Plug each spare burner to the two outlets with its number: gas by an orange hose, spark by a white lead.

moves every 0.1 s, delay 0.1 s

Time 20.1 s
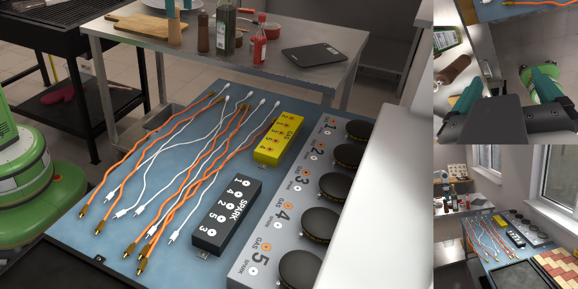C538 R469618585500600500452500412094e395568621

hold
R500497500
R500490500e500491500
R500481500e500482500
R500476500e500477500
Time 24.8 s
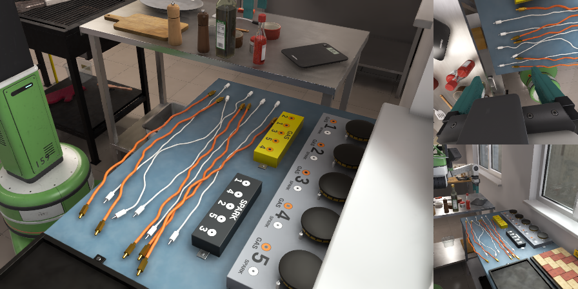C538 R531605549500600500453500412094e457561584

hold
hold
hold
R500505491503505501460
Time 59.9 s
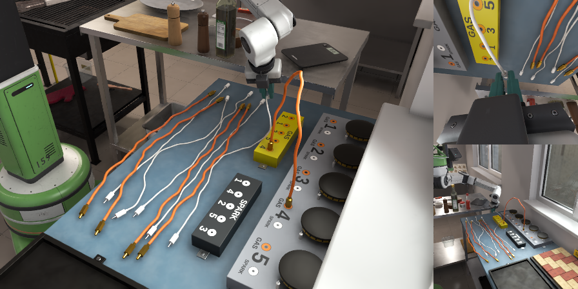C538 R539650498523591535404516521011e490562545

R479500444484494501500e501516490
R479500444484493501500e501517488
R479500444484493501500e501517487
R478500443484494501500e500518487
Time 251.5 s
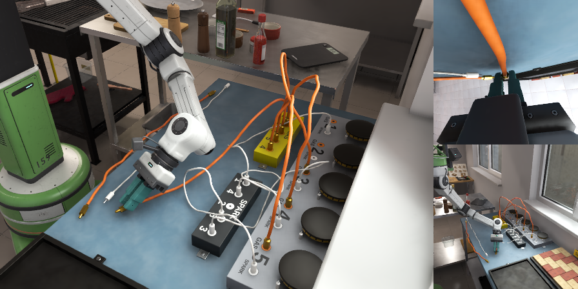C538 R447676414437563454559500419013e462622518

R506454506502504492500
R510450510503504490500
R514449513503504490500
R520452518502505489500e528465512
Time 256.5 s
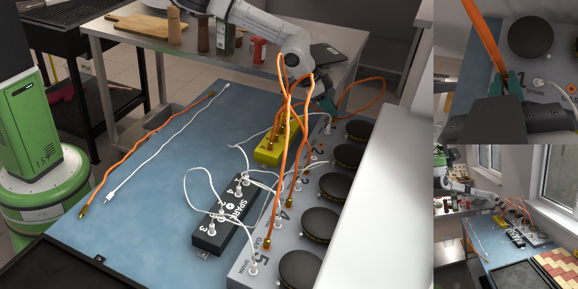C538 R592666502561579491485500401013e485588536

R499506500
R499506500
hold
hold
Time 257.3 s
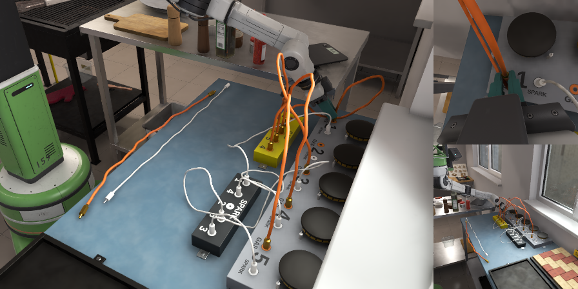C538 R592669502562578491486500401013e485589535

R497514499500500500500
R496516499
R495519499
R496515499
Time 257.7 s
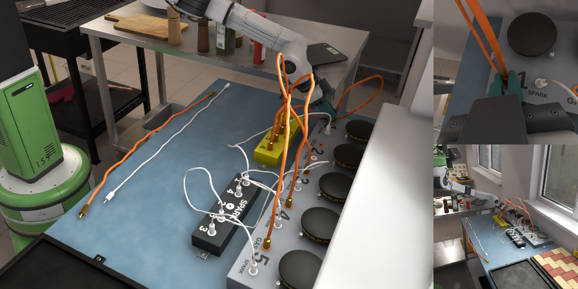C538 R592670502564576491486501401014e485590534

hold
hold
hold
R497507499501500505500
R499499499500500506500
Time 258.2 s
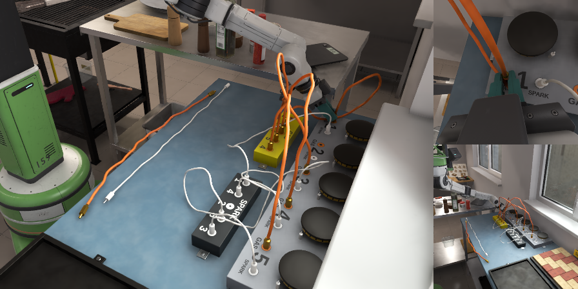C538 R592670502565576491486500401013e484591534

R499498499
R499497499
hold
hold
R499498499500500500510
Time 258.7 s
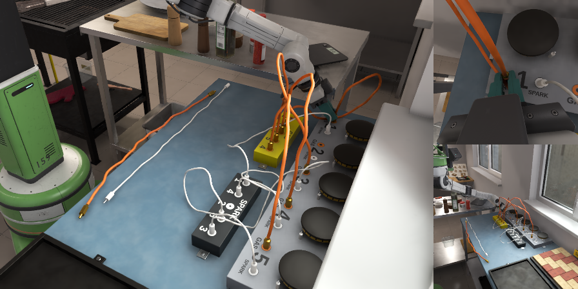C538 R592670502561579491486500401013e485590533

hold
hold
hold
hold
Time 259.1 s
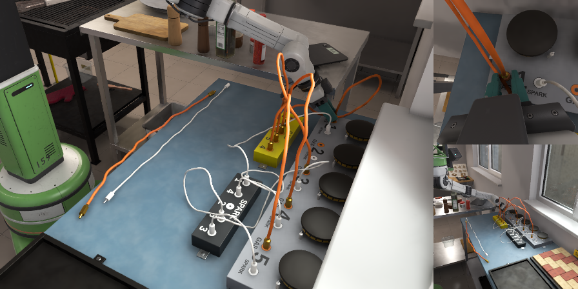C538 R592670502561579491486500401023e485590533

hold
hold
R495488501e500490515
R488476502e497483530
R481463505498499503500e494478540
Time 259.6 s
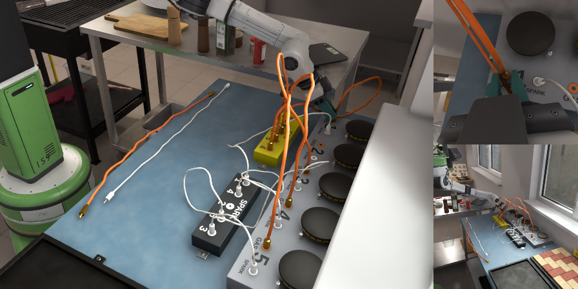C538 R591668502561579491486500401023e485588535

R474458506496496506500e492476541
R469455510495494509500
R465457513494492512497
R461463518493491513500
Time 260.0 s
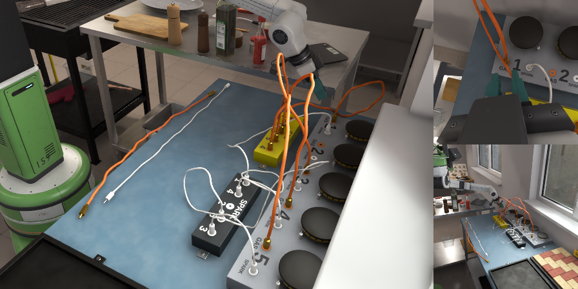C538 R579650505554583491493494400023e482579552

R456472522492491514500e479485536
R451484523492491514500e474490536
R446493520492491514500
R443499508493491514500
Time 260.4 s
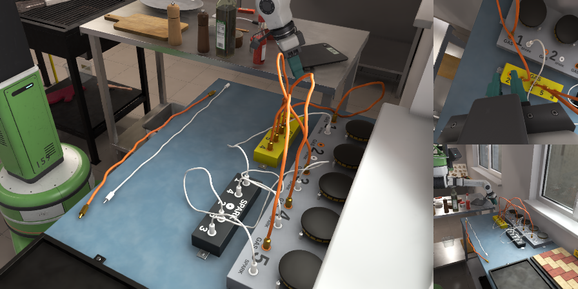C538 R561640514539591488508483402020e473572567

R442500495493491514500
R443500483492491514500e482504514
R444499477492491514500e486504510
R446499472492491514500e489507506
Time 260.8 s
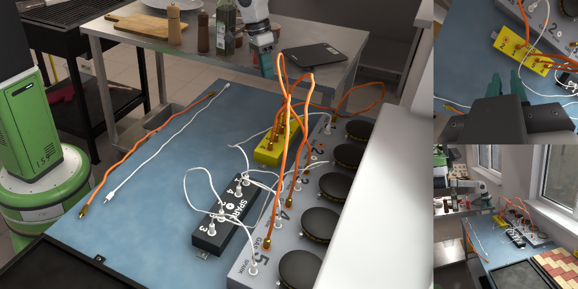C538 R537640511524595482524476406020e463574576

R447500469492491514500e491511503
R448500468492490514500e492513501
R448499467492491514500e492515499
R448499467492491514500e491517498
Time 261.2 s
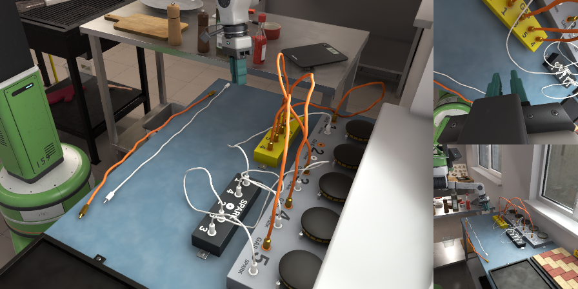C538 R515640498509596473542472414020e459578578

R448500468493491514500e491518498
R448500468493491513500e490520497
R449500468492491513500e489521496
R449500468492491513500
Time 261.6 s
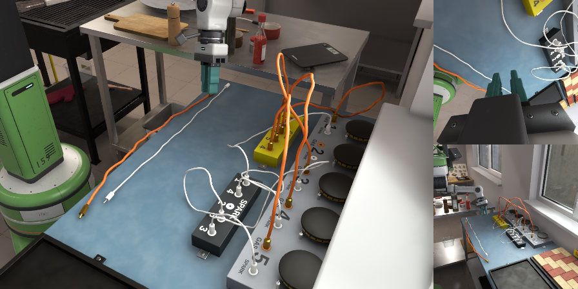C538 R494640485495593464558473423020e455585577

R450502468492491514500
R450504467492491514500
R451507467493491513500
R452510467493491513500e481528489
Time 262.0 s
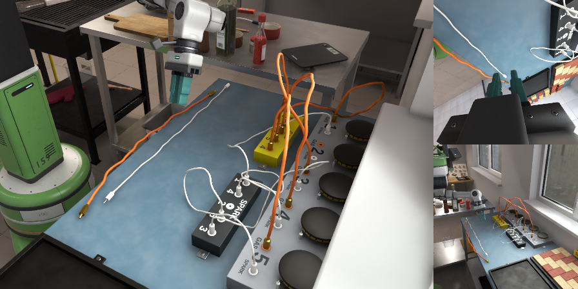C538 R473641471483586452572477435020e449596575

R454513467493491513500e478529489
R456518467492491513500e474530487
R459523467492491512500
R463529468493491512500
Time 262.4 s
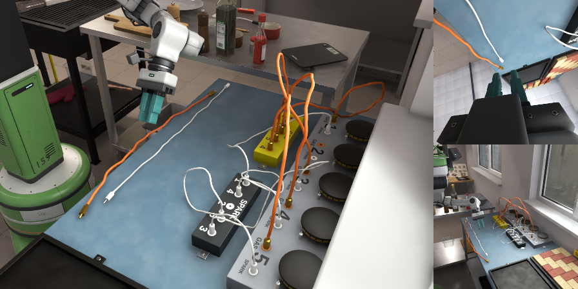C538 R456647459476578442582485446020e440609570

R468533470493492512500
R475536474494492512500
R482536478494493510500
R488530484496495507500
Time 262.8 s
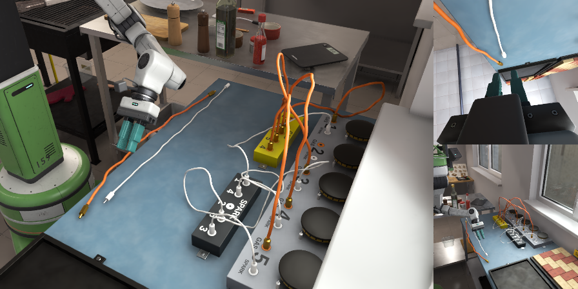C538 R442662445471566430591496459020e428619563

R493522490497497504500
R497511495499498502500
R500504498500499501500
hold
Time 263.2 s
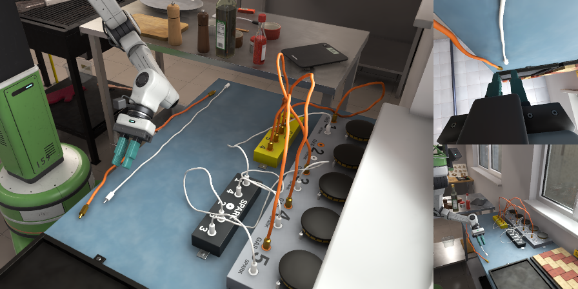C538 R439670441471562427593500463020e424623560

hold
hold
R500507491500501500504
R499515482500502500500
R496519478
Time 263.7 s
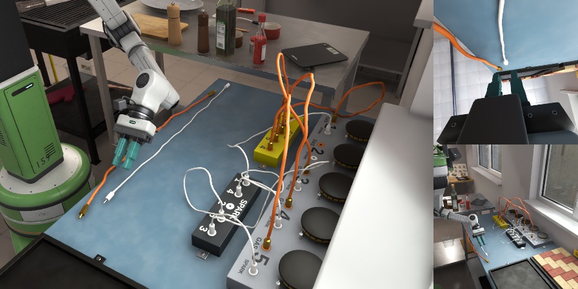C538 R439671440470562427593500462020e425624558

R495518481
R495515488
R497511495e495505493
R500506499
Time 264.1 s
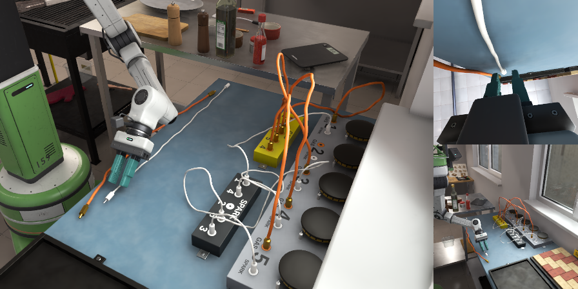C538 R438678432469561427592500461024e425628550

R500502499
R499501500
R498500499
R496500495
